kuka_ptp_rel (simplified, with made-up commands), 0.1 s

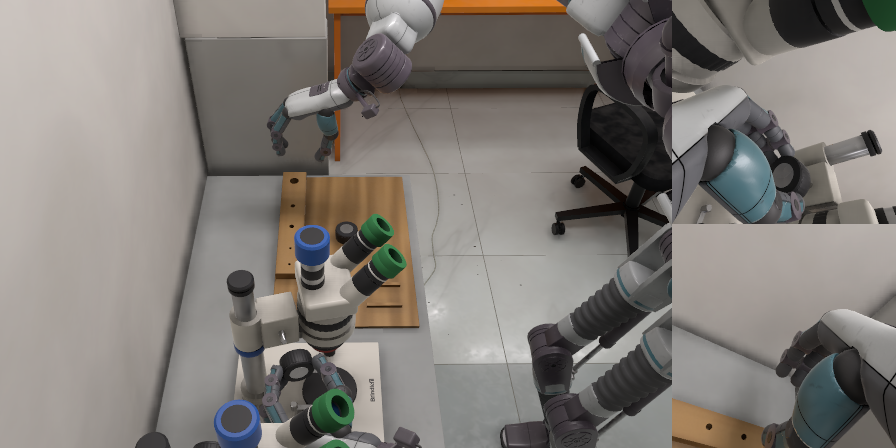R joints 133 52 -124 127 -139 69 -81, 681 -199 1053, 17 -3 -98, 97 -17 18, 57, tips 21 19 153, 34 97 155, 9 97 155. L joints 101 82 -111 109 -127 -22 -57, 669 331 1056, 25 -97 0, -94 -24 24, 40, tips 22 -27 153, 34 -87 154, 9 -87 155. Torso joints 498. Base. Camera 618 868 1893, 0 -71 -70, -100 1 0

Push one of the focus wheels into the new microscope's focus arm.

R: PTP_REL {A1 0.12, A2 0.02, A3 0.04, A4 0.07, A5 0.06, A6 0.07, A7 -0.02}
R: GRIP(57.2)
L: PTP_REL {A1 0.43, A2 -0.41, A3 -0.29, A4 0.28, A5 2.01, A6 0.32, A7 -1.84}
L: GRIP(24.9)
